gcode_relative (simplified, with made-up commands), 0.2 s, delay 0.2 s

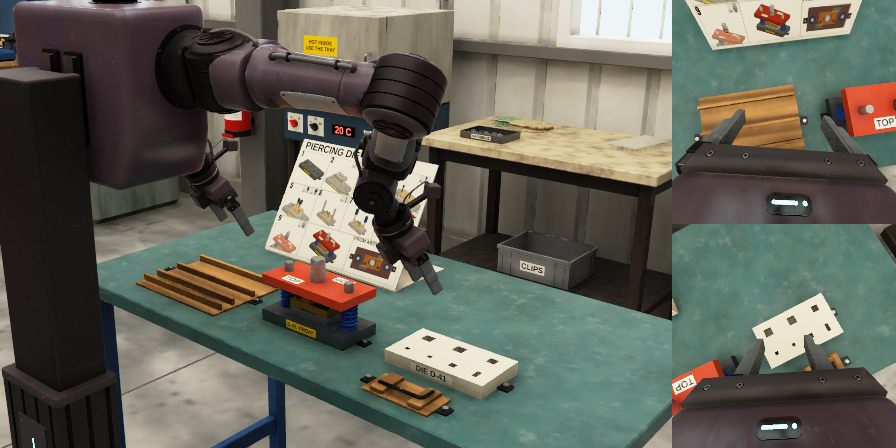R 401 -370 169, 46 -20 -87, -41 -91 0, 57. L 413 133 169, 49 -13 -86, -26 -97 0, 110. Base. Camera -762 -1142 724, 73 61 -31, 64 -76 0

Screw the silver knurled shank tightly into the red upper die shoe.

T1 G91 G1 X-1.5 Y1.1 Z0.0
T2 G91 G1 X-0.3 Y0.1 Z0.1
